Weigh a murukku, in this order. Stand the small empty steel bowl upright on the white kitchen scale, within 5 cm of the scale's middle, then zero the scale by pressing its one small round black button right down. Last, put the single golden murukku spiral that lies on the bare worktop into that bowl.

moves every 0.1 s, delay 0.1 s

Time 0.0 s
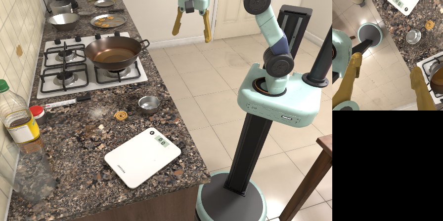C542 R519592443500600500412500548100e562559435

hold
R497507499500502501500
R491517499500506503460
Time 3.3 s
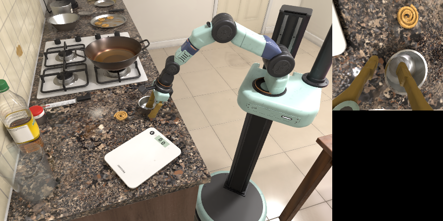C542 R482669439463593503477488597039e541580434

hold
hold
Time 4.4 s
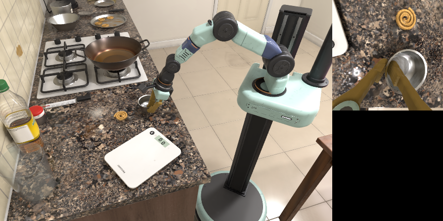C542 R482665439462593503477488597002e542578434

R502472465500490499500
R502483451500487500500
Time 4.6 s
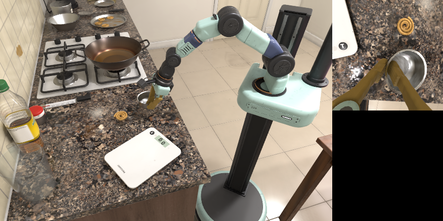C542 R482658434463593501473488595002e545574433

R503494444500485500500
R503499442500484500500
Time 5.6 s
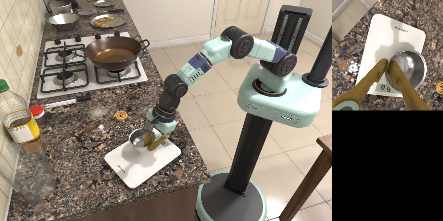C542 R484658381466593485433487573002e546580410

R500505497499499500500
hold
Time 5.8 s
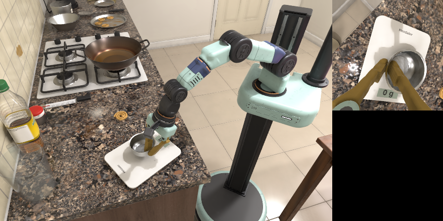C542 R484660379466593484431487572002e545582409

hold
R501505500
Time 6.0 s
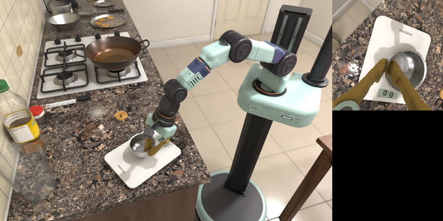C542 R484660379466593484431488572002e545582409

R500510500
R500510500
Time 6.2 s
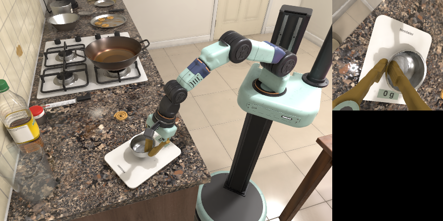C542 R484662379466593484431488572002e545583409

R499507500500500500530
hold
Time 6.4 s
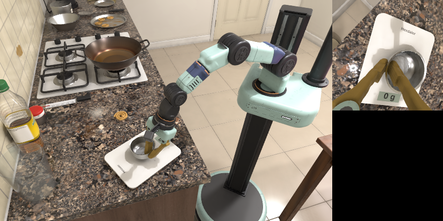C542 R484664379466593484431488572002e544584409

hold
hold
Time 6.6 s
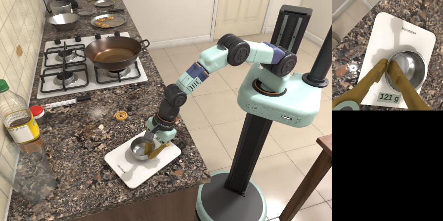C542 R484664379466593484431488572005e544585408

hold
hold
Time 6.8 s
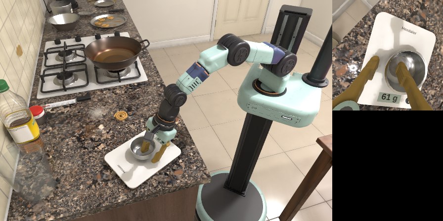C542 R484664379466593484431488572036e544585408

hold
hold
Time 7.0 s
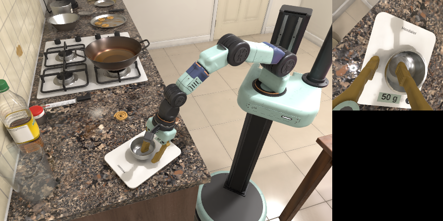C542 R484664379466593484431488572036e544585408

R503487501
R505475505500501500500
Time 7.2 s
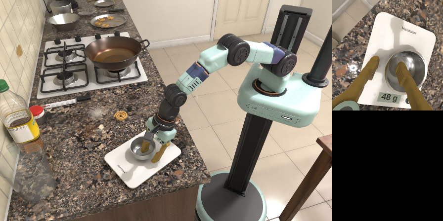C542 R484664380466593484431488572036e544585408

R504472515499507499500
R501477526498514497464
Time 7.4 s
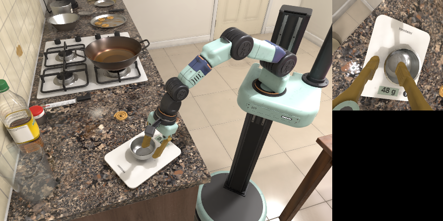C542 R485658381466593484432488573036e546580409

R498488534497517496500
R495498537498518496500
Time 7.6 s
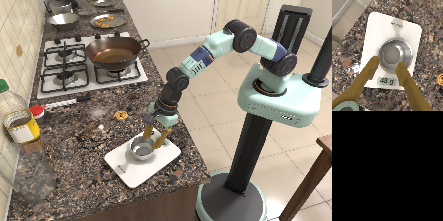C542 R486654385466593486439490578036e547576412

R494503538498519497500
R495505537498519497500
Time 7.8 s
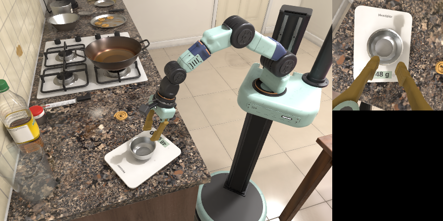C542 R484653395467594488452494587028e547575415

R495509535498519497500
R496514532499518497500
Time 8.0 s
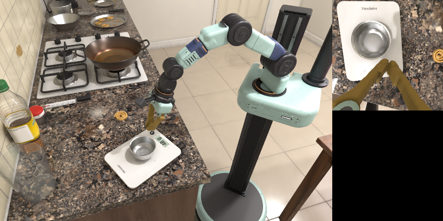C542 R483654401468594490461496592000e546575419

R497520522499513498500
R499521510499509499500
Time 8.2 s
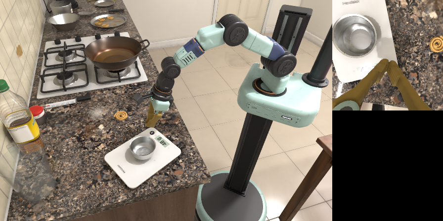C542 R483658409469595493476499597000e544576421

R500514503500505499500
R500505500
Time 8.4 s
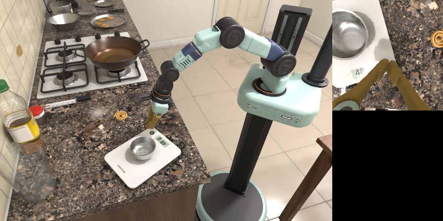C542 R482662410470595494481500598000e543578422

R500500499500500500500
hold
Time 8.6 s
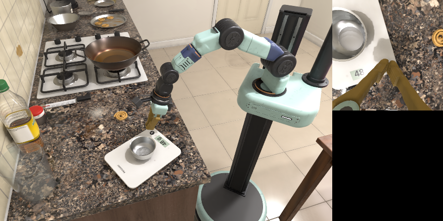C542 R482663410470595495482500598000e542579422

R500500500
R500502500
R500509500
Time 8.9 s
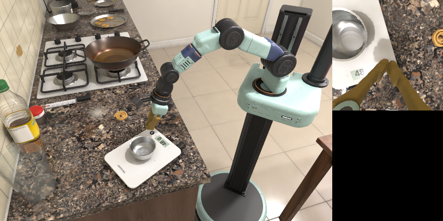C542 R482663410470595494482500598000e542579422

R499516499
R499515499
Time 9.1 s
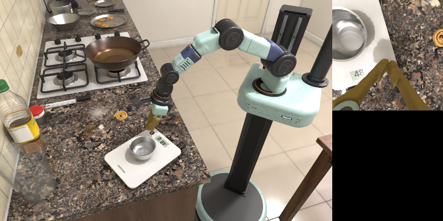C542 R482664410470595494481500598000e542580421

R500511499
R500507500
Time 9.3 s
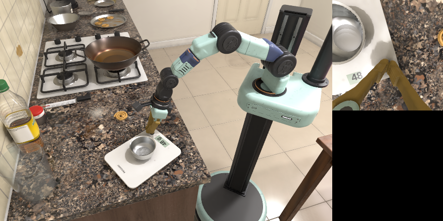C542 R482668410470595494481500598000e541582421

R500504500
R500503500
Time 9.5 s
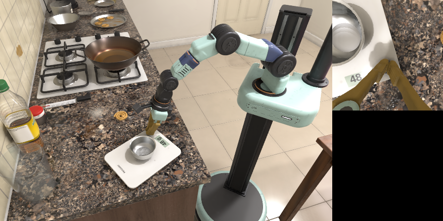C542 R482669410470595494481500598000e540583421

hold
hold
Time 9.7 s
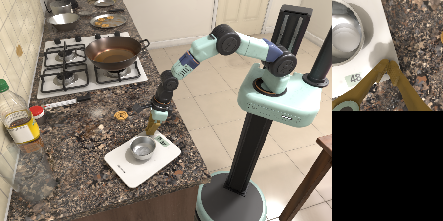C542 R482669410469595494481500598000e540583421

R500490500500500502500
R499476501499500504540
R496463503498501507540
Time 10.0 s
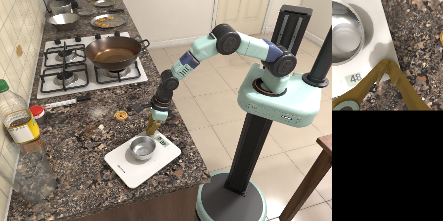C542 R482668410468595494481500598000e541582421

R492458508498502508540
R481466518499505509540
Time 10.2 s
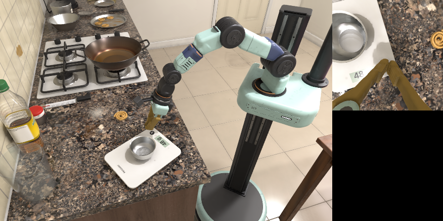C542 R481661410464593493482500598000e544576422

R468479528499508509540
R461491534499510509540
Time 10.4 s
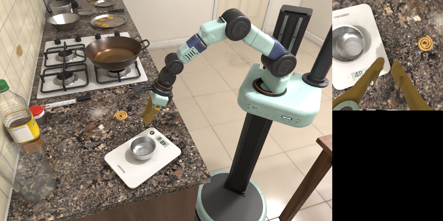C542 R478653414457590493485500599029e546573424

R459498537499510510530
R460502538500509511500
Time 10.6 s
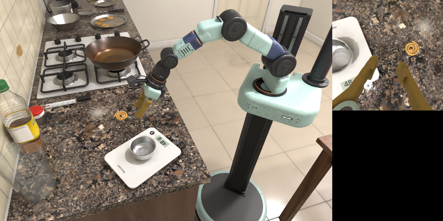C542 R470650421452587496492500600040e544576427

R462504537501508511500
R467512531501507510500
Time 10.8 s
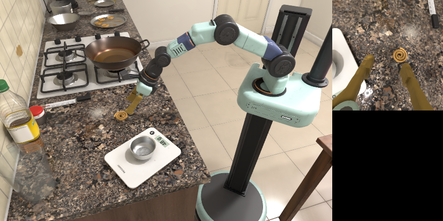C542 R462651428445584498498501600069e541581430

R474522524501506509500
R485526514501503508500
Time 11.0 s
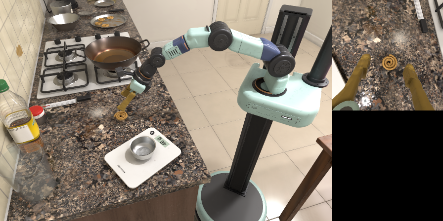C542 R455653435440580502503500600070e538587432

R494524505500501506500
R499514501500501504500
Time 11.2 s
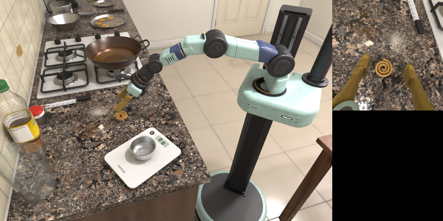C542 R451658439436576503505500600070e536593434

R500505500
hold
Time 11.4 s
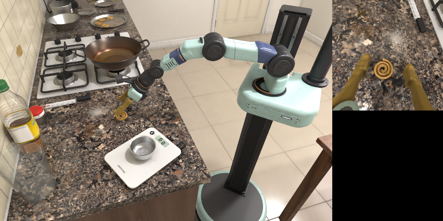C542 R451662439433575504506500600070e536595434

hold
R498511500
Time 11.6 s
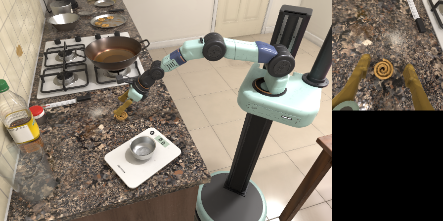C542 R451662439433574504506500600070e536595434

R496521499
R497523499
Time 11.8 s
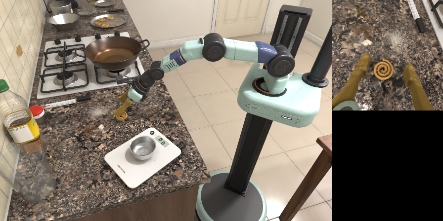C542 R450663439433574504506500600070e535597434

R498518499500499500500
R500511500
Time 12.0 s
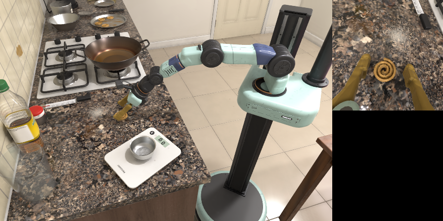C542 R450669438433574504506500600070e535602433

R500506500
R500503500
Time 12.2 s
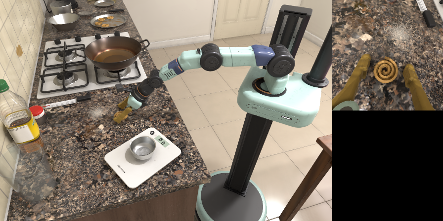C542 R449671438433574503505500600070e534605434

R500501500
hold
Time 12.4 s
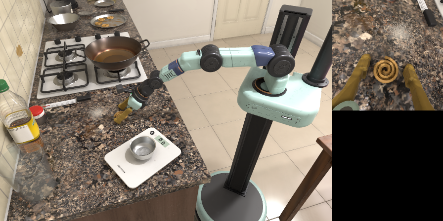C542 R449672438433574503505500600070e534606434

R500500500500500500474
hold
hold
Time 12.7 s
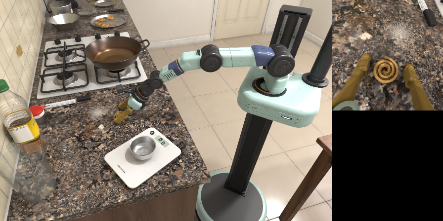C542 R449672438433574503505500600070e534605434

hold
hold
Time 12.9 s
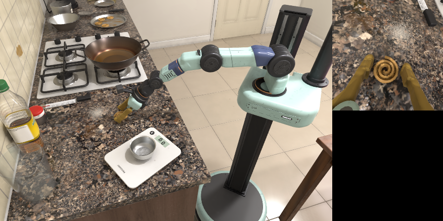C542 R449672438433574503505500600050e534605434

hold
hold
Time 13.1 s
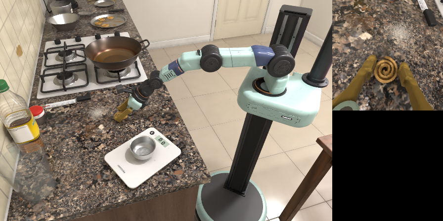C542 R449672438433574503505500600047e534605434

hold
R503487496498502499500
R506473491496503497500
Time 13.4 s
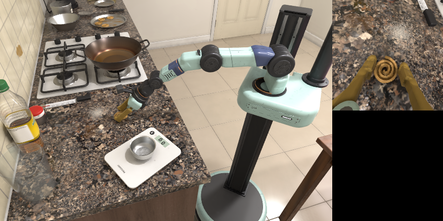C542 R449672438433574503505500600047e534605434

R511463483495503495500
R515460474494502495500
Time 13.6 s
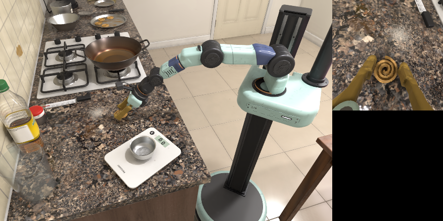C542 R451667437434575503508503600047e535599433

R520465465493501494500
R524473458493499494500
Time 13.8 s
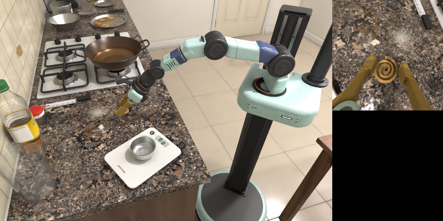C542 R453658432437578501510507599047e537590431

R527481453494498493500
R528487450494498493500
